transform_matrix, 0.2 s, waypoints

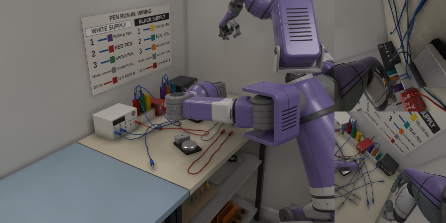R 598 -147 1158, -22 -27 -94, 90 30 -30, 13, tips 17 27 106, 18 67 107, 6 43 74, -10 40 66. L 663 87 895, 71 60 -37, -64 77 0, 2, tips 18 -34 106, 18 -57 108, 7 -45 62, -10 -44 55. Base. Camera -523 930 1456, 78 -48 -40, -54 -84 -5
right matrix: -0.365 0.904 -0.224 0.598 0.915 0.303 -0.266 -0.147 -0.173 -0.302 -0.938 1.158; gripper: 0.013; thumb: 0.017 0.027 0.106; index: 0.018 0.067 0.107; middle: 0.006 0.043 0.074; ring: -0.010 0.040 0.066
left matrix: -0.282 -0.641 0.714 0.663 -0.236 0.768 0.595 0.087 -0.930 -0.001 -0.368 0.895; gripper: 0.002; thumb: 0.018 -0.034 0.106; index: 0.018 -0.057 0.108; middle: 0.007 -0.045 0.062; ring: -0.010 -0.044 0.055
base: 0.000 0.000 0.000

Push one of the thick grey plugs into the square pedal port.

right index: 0.018 0.066 0.107
left matrix: -0.283 -0.640 0.715 0.663 -0.236 0.769 0.594 0.087 -0.930 -0.001 -0.369 0.893; gripper: 0.000; thumb: 0.019 -0.044 0.101; index: 0.020 -0.046 0.102
